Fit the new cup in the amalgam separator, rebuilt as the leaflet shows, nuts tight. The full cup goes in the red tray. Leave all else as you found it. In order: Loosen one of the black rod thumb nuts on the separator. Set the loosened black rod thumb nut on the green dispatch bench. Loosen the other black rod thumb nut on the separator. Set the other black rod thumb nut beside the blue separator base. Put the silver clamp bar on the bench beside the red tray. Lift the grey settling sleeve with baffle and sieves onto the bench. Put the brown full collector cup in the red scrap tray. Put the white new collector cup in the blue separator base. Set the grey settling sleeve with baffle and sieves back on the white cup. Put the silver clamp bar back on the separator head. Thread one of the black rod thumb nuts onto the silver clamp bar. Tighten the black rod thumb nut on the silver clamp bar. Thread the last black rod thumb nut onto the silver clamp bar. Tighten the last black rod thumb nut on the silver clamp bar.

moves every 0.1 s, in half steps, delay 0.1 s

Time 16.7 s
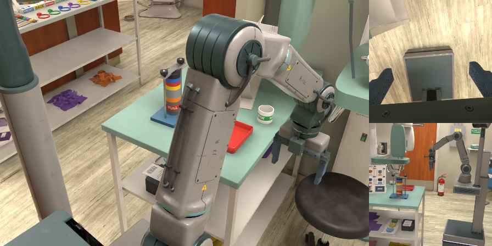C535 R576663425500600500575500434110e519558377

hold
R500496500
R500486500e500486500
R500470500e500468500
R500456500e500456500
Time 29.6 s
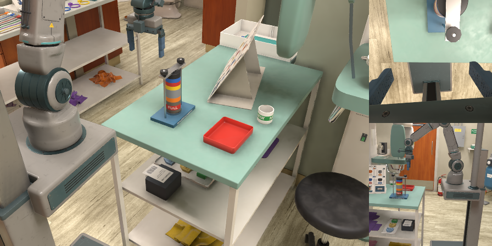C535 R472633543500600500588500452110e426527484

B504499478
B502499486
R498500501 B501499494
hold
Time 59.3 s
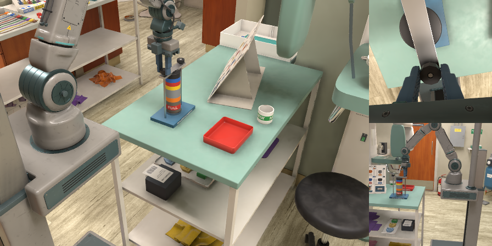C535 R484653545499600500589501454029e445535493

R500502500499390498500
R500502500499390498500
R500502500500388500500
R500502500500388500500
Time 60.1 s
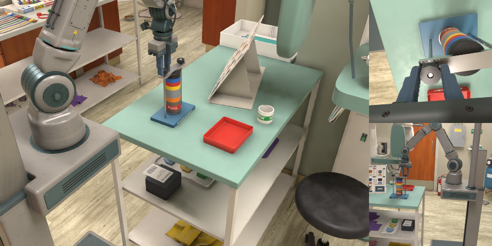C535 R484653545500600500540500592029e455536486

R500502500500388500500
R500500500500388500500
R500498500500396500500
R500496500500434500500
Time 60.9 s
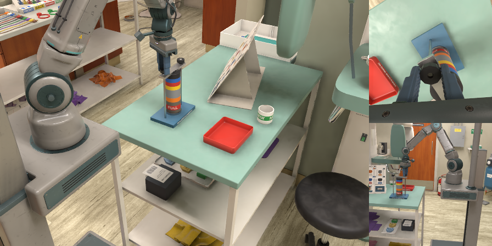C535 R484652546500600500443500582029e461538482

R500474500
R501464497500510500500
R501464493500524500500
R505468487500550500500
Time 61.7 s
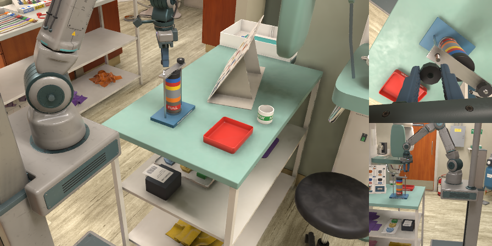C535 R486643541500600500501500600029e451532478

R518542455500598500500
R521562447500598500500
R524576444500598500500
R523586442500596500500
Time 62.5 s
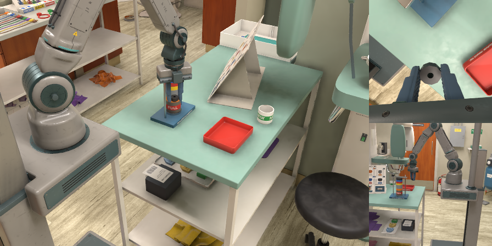C535 R495669520499600500598501521029e460538485

R505574472499598498500
R500566480500598500500
R497564488500594500500
R497566493500578500500
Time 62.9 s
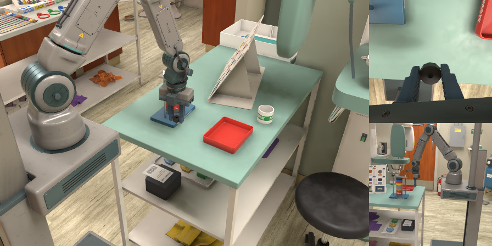C535 R496687514500600500582500443029e468549497

R497568497500558500500
R499560498502532499500
R497548499
R497536499
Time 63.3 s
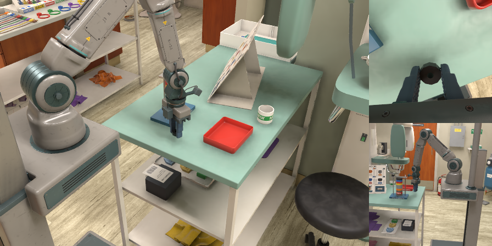C535 R496701513500600500557500418029e475558502

R498526501
R501512502
R500504500500500500515
hold
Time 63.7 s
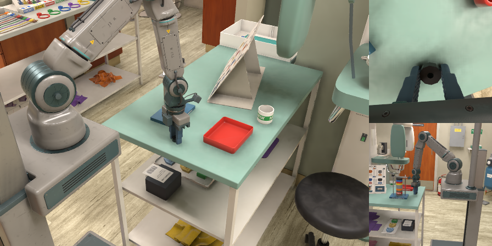C535 R496705513500600500557500418029e477561502

hold
hold
R500498500
hold
hold
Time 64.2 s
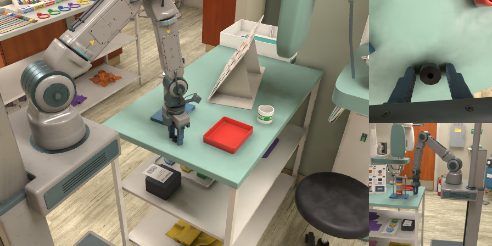C535 R496705513500600500557500418044e477561502

hold
R500488500
R501472502500502500500
R505452507497510503500
R510436518496520506503
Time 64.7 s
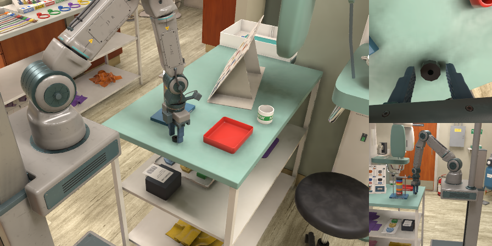C535 R496700513499600500555500416044e473557502

R522428536493542514500e447472525
R529428553491562519500
R531426567494572518500
R525422568497576514500
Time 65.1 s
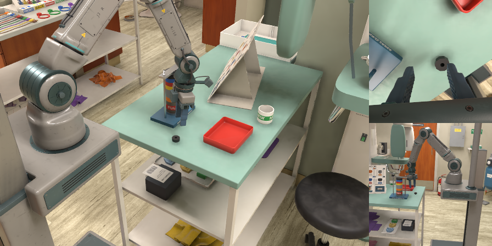C535 R501684524487599498518500402047e463553507

R517416565500576504500
R510414563498572496500
R502412560498568490500
R499412559494568487500
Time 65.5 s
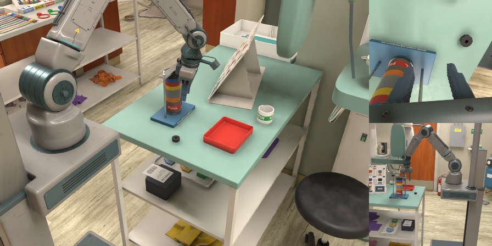C535 R503666537489599504465500406047e452547509

R495416563493572488500
R491424571493576488500
R490436578492580491500
R491446585493582494500
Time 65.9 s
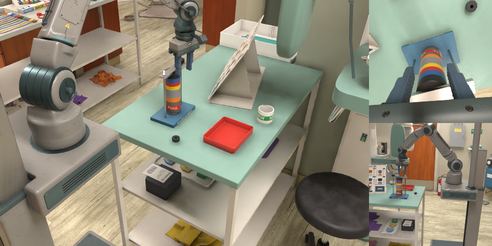C535 R502649552499600502421500438047e437545514

R491462586497578497500
R491474580497570499500
R493486560500552500500
R497494538500534500500
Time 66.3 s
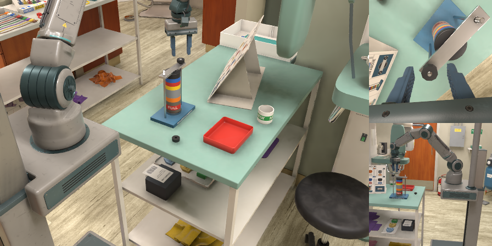C535 R499643568500600500401500483047e432551523

R498498516
R500500504500504500500
hold
hold
hold
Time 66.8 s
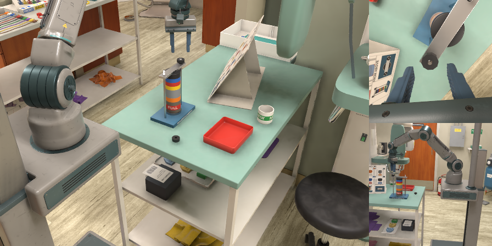C535 R499643570500600499400500490047e431553524

R500502500502510499495
R500504500502522499500
R500510500500540500500
R500516500500558500500
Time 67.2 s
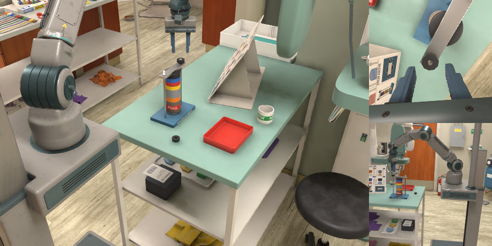C535 R499644570500600500400500507042e431553525

R500522500500568500500
R502526499500568500500
R502532499500552500500
R500534500500532500500
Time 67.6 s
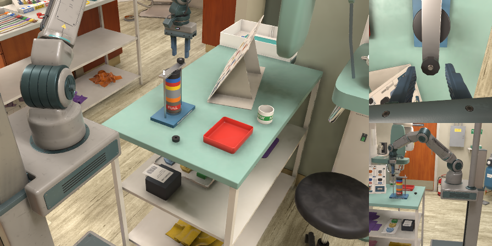C535 R499649570500600500413500550042e429558530

R500528500500514500500
R500520500500504500476
R499512498
hold
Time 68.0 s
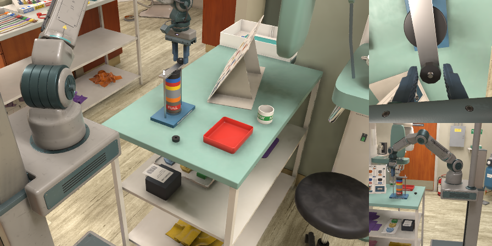C535 R499653571500600500417500556029e429560531

hold
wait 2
R500504500500452500500
R500504500500406500500
R500504500500386500500
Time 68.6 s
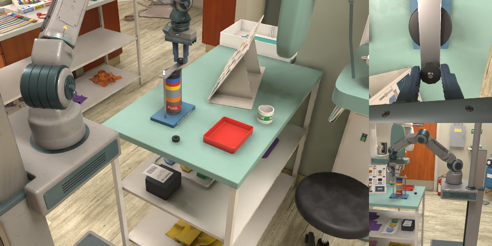C535 R499653571500600500404500526028e431558529

R500504500500384500500
R500504500500382500500e524484479
R500504500500382500500
R500504500500382500500
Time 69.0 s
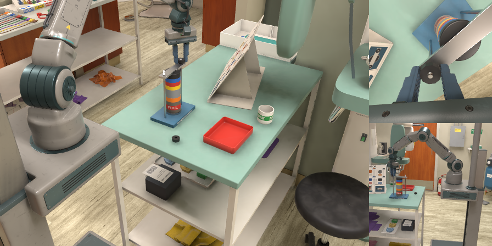C535 R499653570500600500416500446028e436554525

R500504500500384500500
R500504500498384501500
R500504500498382501500
R500504500498382501500
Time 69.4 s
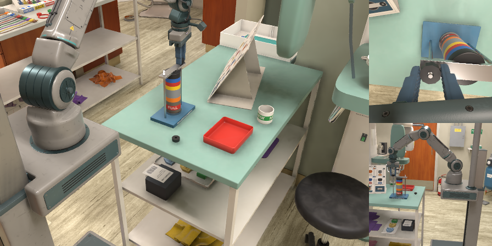C535 R499653570500600500485500401028e442551520

R500504500498384501500
R500504500498384501500
R500504500498382501500
R500504500498382501500
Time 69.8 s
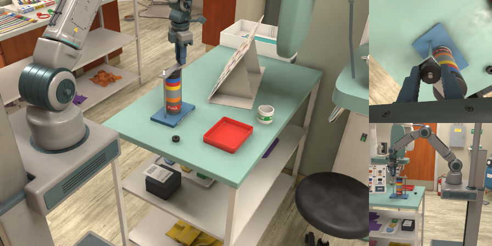C535 R499653570500600500563500423028e448550515

R500504500498384501500
R500504500498384501500
R500504500498382501500
R500504500500382500500
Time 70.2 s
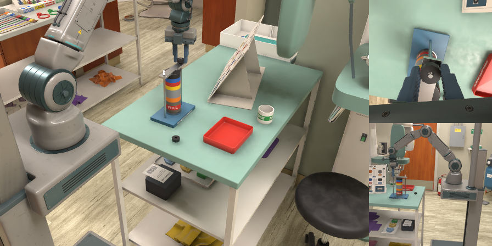C535 R499653570500600500600500496028e454549510

R500504500500382500500e522500484
R500504500500384500500
R500504500500384500500
R500504500499382498500
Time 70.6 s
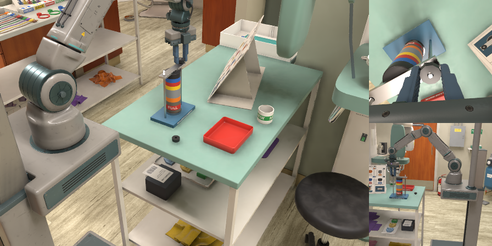C535 R499653570500600500570500572028e459549507

R500504500500382500500
R500504500500384500500
R500504500500390500500
R500504500500430500500
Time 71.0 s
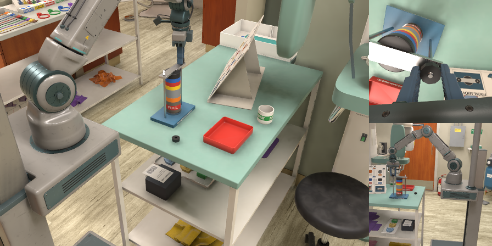C535 R499653570500600500504500600028e464550503

R500504500500472500500
hold
hold
R500500500500500500500
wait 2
